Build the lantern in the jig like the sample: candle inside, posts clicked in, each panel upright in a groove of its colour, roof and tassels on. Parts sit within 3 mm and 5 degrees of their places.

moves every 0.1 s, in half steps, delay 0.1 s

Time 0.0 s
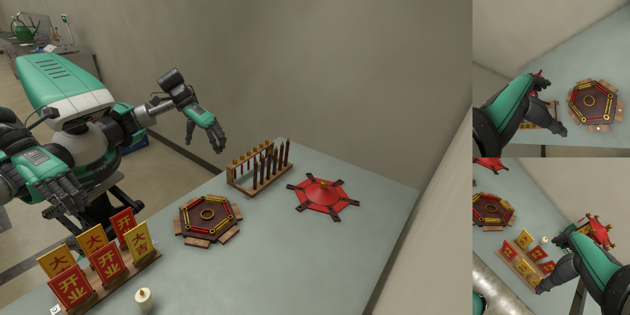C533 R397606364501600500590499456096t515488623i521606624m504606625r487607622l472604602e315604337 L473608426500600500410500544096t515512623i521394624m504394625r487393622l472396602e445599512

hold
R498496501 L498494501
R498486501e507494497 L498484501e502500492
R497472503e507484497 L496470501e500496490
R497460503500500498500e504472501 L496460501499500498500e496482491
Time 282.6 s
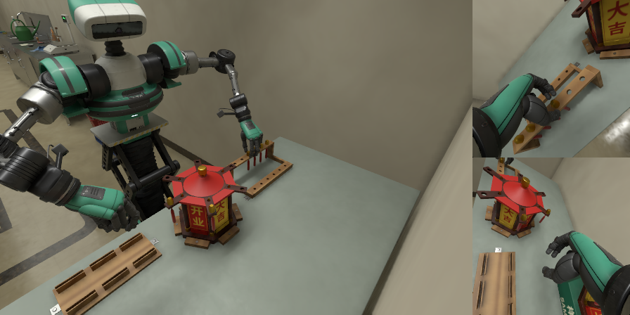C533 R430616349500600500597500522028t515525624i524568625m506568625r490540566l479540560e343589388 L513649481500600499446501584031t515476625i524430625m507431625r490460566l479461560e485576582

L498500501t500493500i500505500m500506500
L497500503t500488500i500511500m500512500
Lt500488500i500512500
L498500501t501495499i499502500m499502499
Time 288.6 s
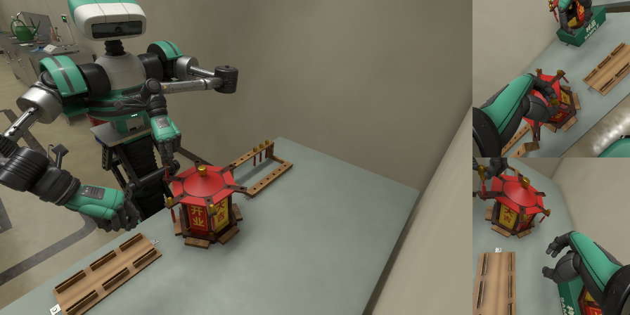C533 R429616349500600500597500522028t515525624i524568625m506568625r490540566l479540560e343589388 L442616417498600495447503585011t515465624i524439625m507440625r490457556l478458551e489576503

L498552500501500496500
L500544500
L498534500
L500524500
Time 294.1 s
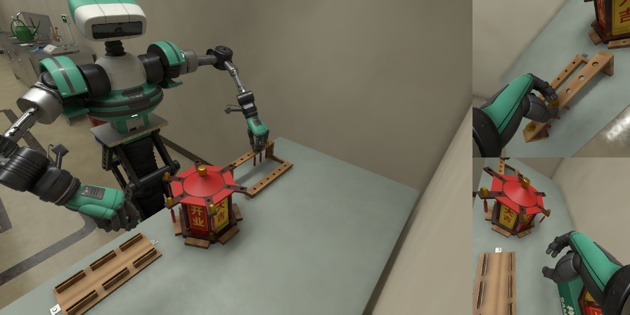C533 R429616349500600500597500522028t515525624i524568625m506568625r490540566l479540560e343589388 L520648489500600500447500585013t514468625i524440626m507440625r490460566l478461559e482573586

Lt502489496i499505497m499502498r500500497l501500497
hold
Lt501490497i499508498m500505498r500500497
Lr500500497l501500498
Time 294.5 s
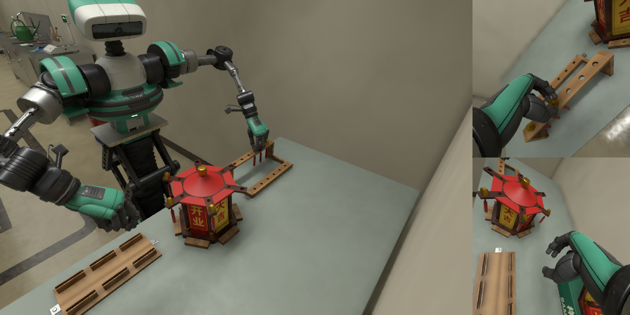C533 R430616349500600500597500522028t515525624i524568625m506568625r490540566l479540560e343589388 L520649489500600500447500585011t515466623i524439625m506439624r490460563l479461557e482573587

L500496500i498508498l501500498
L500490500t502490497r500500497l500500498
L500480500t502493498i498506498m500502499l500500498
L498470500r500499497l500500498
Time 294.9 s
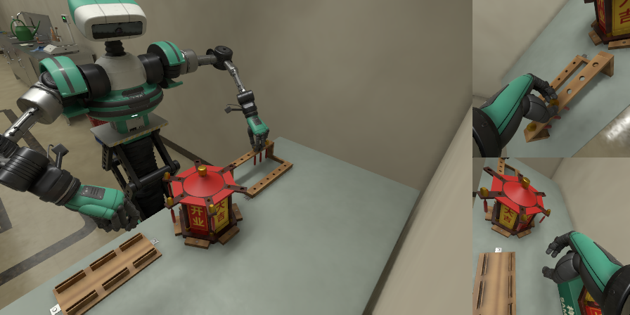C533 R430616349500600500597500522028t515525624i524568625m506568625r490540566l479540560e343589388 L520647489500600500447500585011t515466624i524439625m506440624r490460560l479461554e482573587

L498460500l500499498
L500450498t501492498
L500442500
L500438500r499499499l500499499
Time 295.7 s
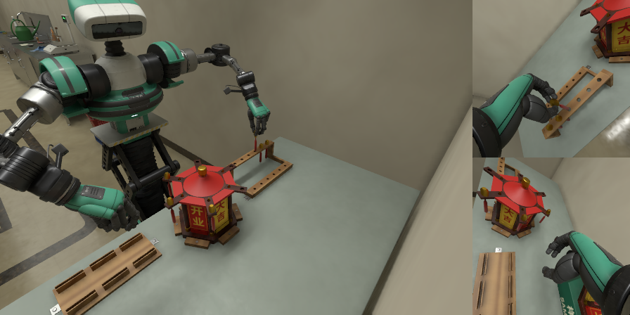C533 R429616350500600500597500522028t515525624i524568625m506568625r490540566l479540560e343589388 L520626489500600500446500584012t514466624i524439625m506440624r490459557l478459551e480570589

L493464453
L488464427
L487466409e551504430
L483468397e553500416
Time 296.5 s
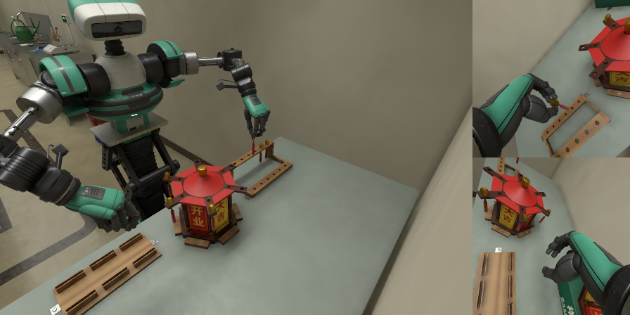C533 R430616349500600500597500522028t515525624i524568625m506568625r490540566l479540560e343589388 L515613455499600500447500585012t514466624i524439625m506440624r490458556l478458551e495571564

L483482397t502490497i499507498m500503499r500499500
L484476394
L483482395498498500500t502488497i499508498m500504499
L481482395t502488496i499508497
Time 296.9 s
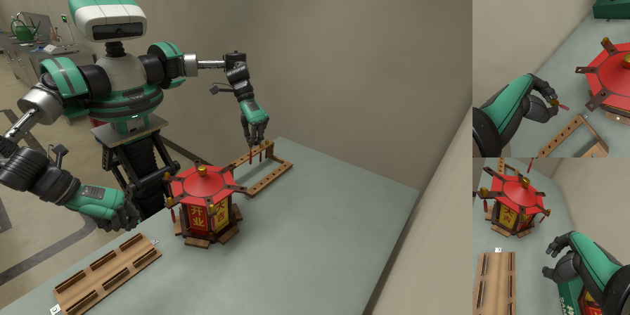C533 R430616349500600500597500522028t515525624i524568625m506568625r490540566l479540560e343590387 L511609433499600500446500584011t514466624i524439625m506440624r490457556l478458551e499570542

L483484397e487488396
L484486400i498508497e480486401
L487488409e475488412
L488492429
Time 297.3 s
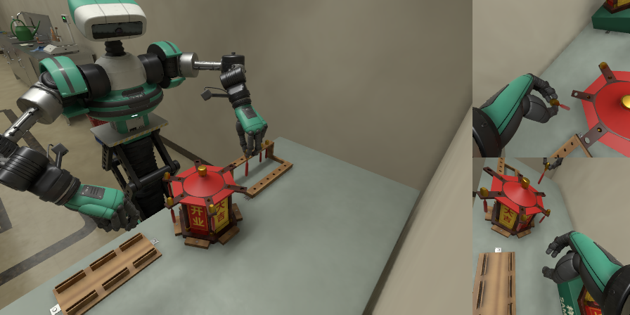C533 R430616349500600500597500522028t515525624i524568625m506568625r490540566l479540560e343589388 L508606412499600500446500584011t514466624i524440625m506440625r490457556l478458551e497567521

L492494455
L499496479
hold
L501498502498500500500
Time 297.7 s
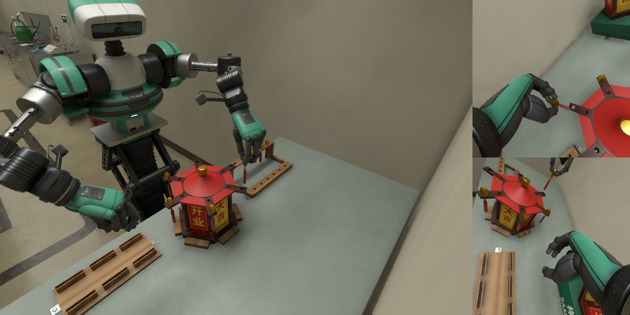C533 R429616349500600500597500522028t515525624i524568625m506568625r490540566l479540560e343589388 L506605403500600499446500584011t514466624i524440625m506440625r490457556l478458551e493567510

L500500502498500500500
hold
hold
L495506495
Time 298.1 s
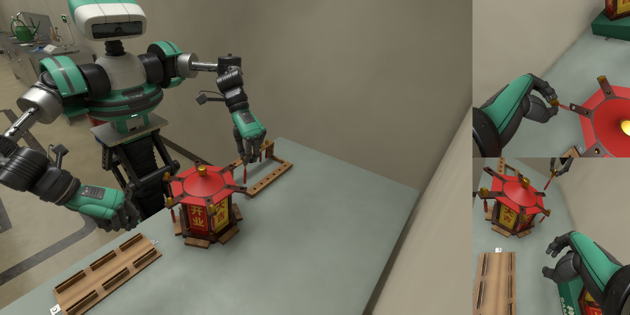C533 R430616349500600500597500522028t515525624i524568625m506568625r490540566l479540560e343589388 L506605404500600498446501584011t514466624i524440625m506440625r490457556l478458551e493567510

L488510489
L489514487
L494512492
L497512497
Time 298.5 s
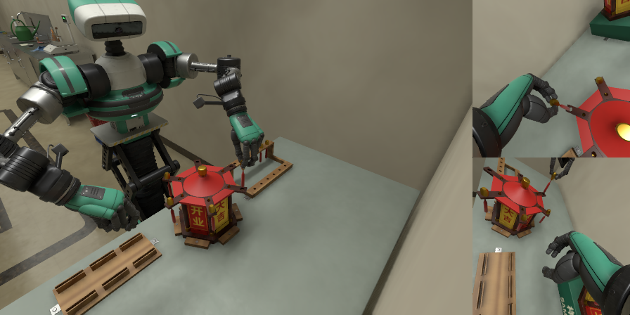C533 R430616349500600500597500522028t515525624i524568625m506568625r490540566l479540560e343589388 L505607402500600499446501584011t514466624i524440625m506440625r490457556l478458551e492567508

L498510500
L500510502
L500510502
hold
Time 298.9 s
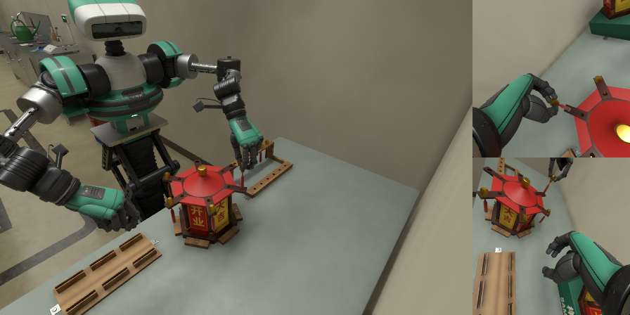C533 R430616349500600500597500522028t515525624i524568625m506568625r490540566l479540560e343589388 L504609401500600499446501584011t514466624i524440625m506440625r490457556l478458551e492569508

L500502500
hold
hold
L500510500
L502522500
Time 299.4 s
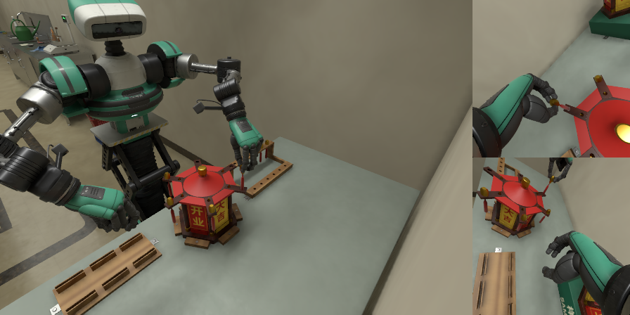C533 R430616349500600500597500522028t515525624i524568625m506568625r490540566l479540560e343589388 L504610401500600498446501584011t514466624i524440625m506440625r490457556l478458551e492569508

L501538502498500500500
L501546502
L500552502
L500552502498500500500e501518504
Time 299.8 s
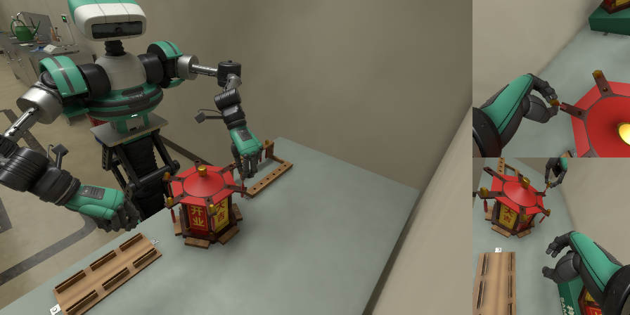C533 R430616349500600500597500522028t515525624i524568625m506568625r490540566l479540560e343589388 L505618402500600498446502584011t514466624i524440625m506440625r490457556l478458551e493573509

L500546502
L502534500498500500500
L502524500
L502514500
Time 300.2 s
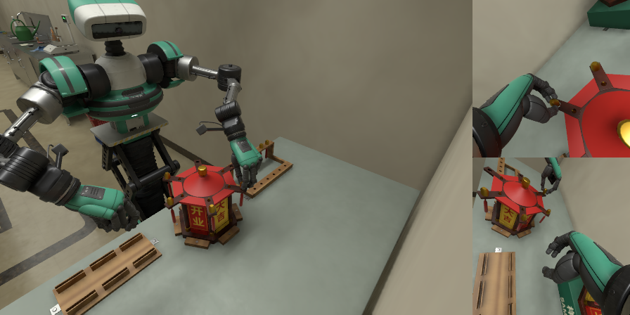C533 R429616349500600500597500522028t515525624i524568625m506568625r490540566l479540560e343589388 L505627402500600497446503584011t515466624i524440625m506440625r490457556l478458551e493576510

L500508502
hold
L500500500
hold
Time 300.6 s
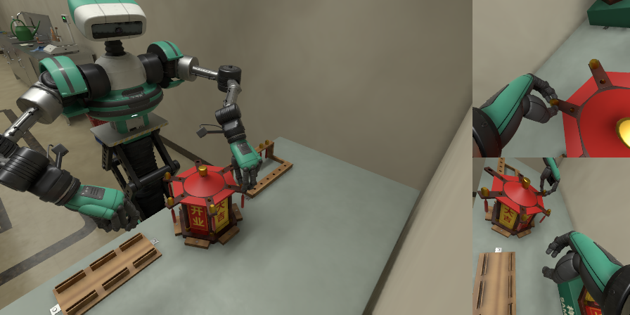C533 R429616349500600500597500522028t515525624i524568625m506568625r490540566l479540560e343589388 L505629402500600496446503584011t515466624i524440625m506440625r490457556l478458551e493577510

Lt502492497i499506498
Lt501497499i500502499m500501499
Lt500501500i500499500m500499500
Lt500501500i500498500m500498500
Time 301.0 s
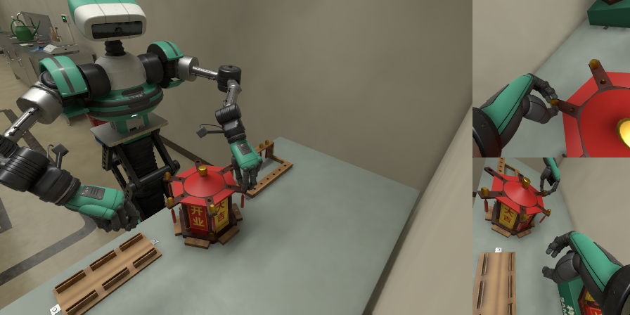C533 R430616349500600500597500522028t515525624i524568625m506568625r490540566l479540560e343589388 L505629402500600497446503584012t515467624i524439625m506440624r490457556l478458551e493577510

Lt500502500i500498500m500498500
Lt500502500i500498500m500497500
Lt500505500i500494500m500494500r500501501l500501501
Lt500506500i500494500m500493500r500501502
Lt500506501i500495500m500495501r500502506l501502505
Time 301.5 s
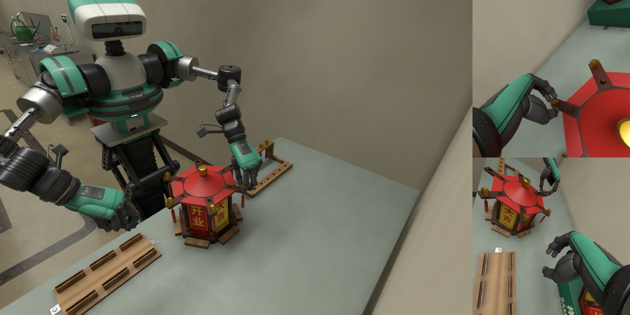C533 R430616349500600500597500522028t515525624i524568625m506568625r490540566l479540560e343589388 L505629402500600496446503584019t515470624i524436625m506436624r490457556l478458551e493577510

Lm500497501r500501504l501501503
L500496502r500503504l501502506
L500480502r500502503
L500466502r500501503l500501504
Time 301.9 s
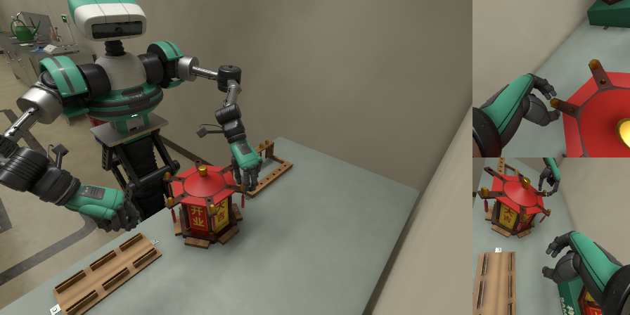C533 R430616349500600500597500522028t515525624i524568625m506568625r490540566l479540560e343589388 L505629402500600497446503584030t514476625i524431625m506431625r490460561l479460555e493577510

L503466507
L504478517r500499501
L511488542r500499501
L516496565r500499501e522494563
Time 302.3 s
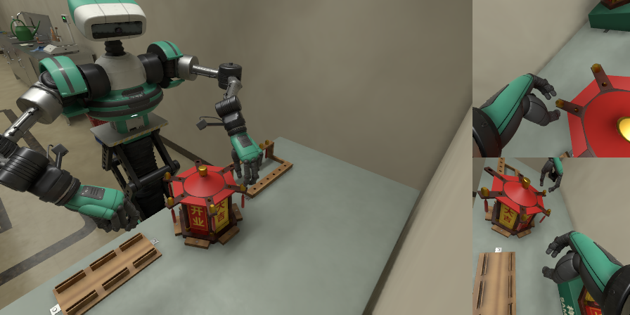C533 R429616349500600500597500522028t515525624i524568625m506568625r490540566l479540560e343589388 L505623403500600496446503584030t514476625i524431625m506430625r490461564l478461559e494575512

L523502587r500500502e524494582
L523506602r500500501
L524510608502500500500
L524514608
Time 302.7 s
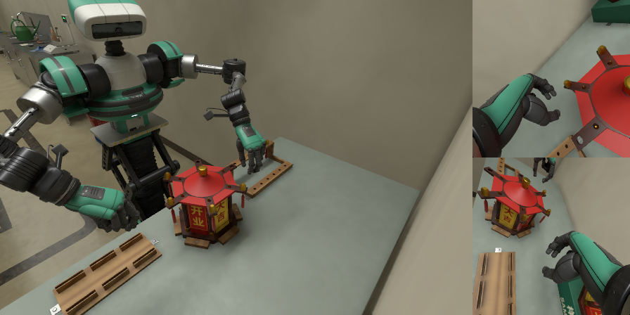C533 R430616349500600500597500522028t515525624i524568625m506568625r490540566l479540560e343589388 L509623420500600496446504584030t514476625i524431625m506430625r490460566l478461559e498574528

L526514607
L526516607504502501500
L526518607
L525520604e478492593
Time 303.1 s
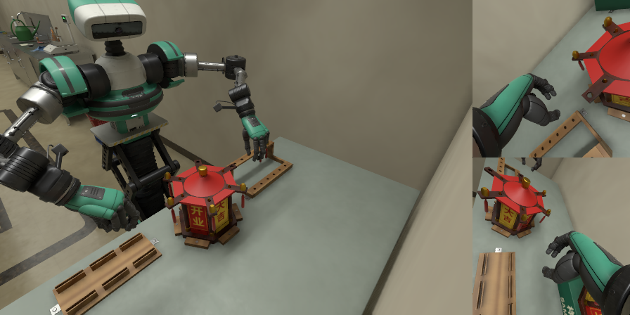C533 R430616349500600500597500522028t515525624i524568625m506568625r490540566l479540560e343589388 L515626442500600497446503584030t514476625i524431625m506430625r490460566l478461559e498575550

L525520604e472486592
L525520604502500500500
L524524606
L525524604
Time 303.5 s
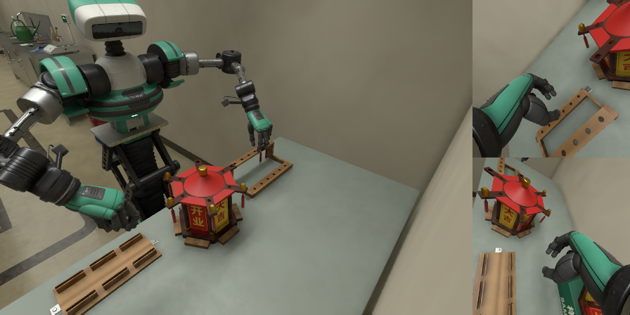C533 R430616350500600500597500522028t515525624i524568625m506568625r490540566l479540560e343590388 L520630464500600498446502584030t514476625i524431625m506430625r490460566l478461559e493573570

L525528602502500500500
L524532600
L522538591
L517542576502500500500
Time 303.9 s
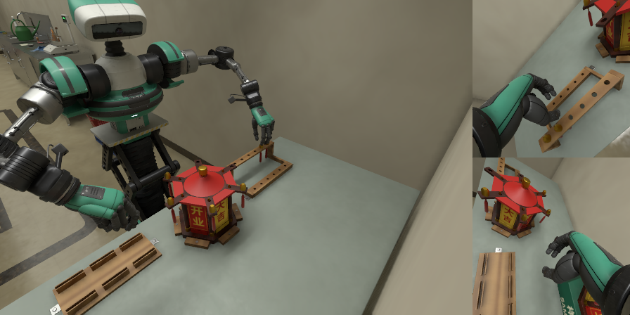C533 R429616350500600500597500522028t515525624i524568625m506568625r490540566l479540560e343589388 L525636486500600499446501584030t514476625i524431625m506430625r490460566l478461559e483572585

L512542546
L506542520
L501536504
L500528500
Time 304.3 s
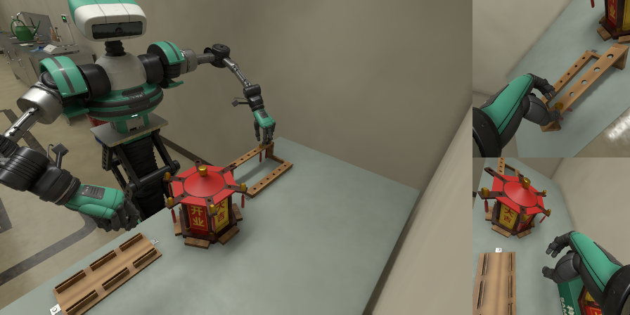C533 R429616350500600500597500522028t515525624i524568625m506568625r490540566l479540560e343589388 L528645497500600500446500584030t514476625i524431625m506430625r490460566l478461559e479571590

L500516500
hold
hold
hold
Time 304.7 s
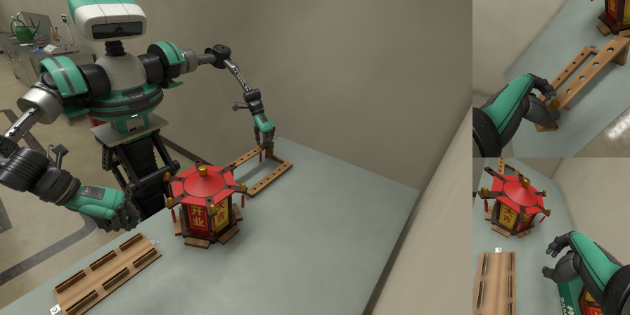C533 R430616350500600500597500522028t515525624i524568625m506568625r490540566l479540560e343589388 L528649497500600500446500584030t514476625i524431625m506430625r490460566l478461559e480572589

L498498500t501493500i500505500m500506500
L496498501t501488500i500511500m500511500
Lt500488500i500512500m500512500
Lt500495499i499502500m500502499
Lt501491497i499502499m500503498r500499498l501499498
